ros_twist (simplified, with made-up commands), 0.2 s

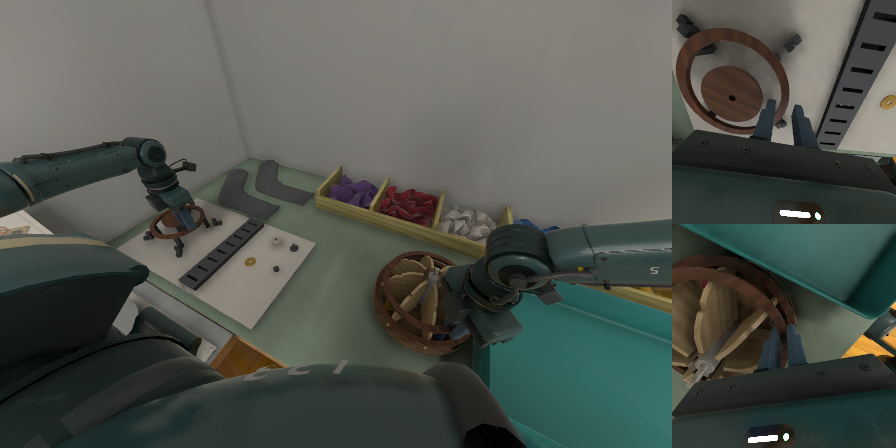R 352 -84 905, 0 0 -100, -81 -59 0, 10. L 337 613 898, 0 0 -100, -11 -99 0, 24. Base. Head 26 43. Camera 104 36 1325, 66 32 -68, 44 -90 0

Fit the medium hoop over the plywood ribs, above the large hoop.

right_twist: {linear: {x: 0.000, y: 0.001, z: -0.018}, angular: {x: 0.00, y: 0.00, z: 0.00}}
right_gripper: {position: 0.000}
left_twist: {linear: {x: 0.000, y: 0.000, z: 0.000}, angular: {x: 0.00, y: 0.00, z: 0.00}}
left_gripper: {position: 0.024}
cmd_vel: {linear: {x: 0.000, y: 0.000}, angular: {z: 0.00}}
head: {pan: 0.00, tilt: 0.00}
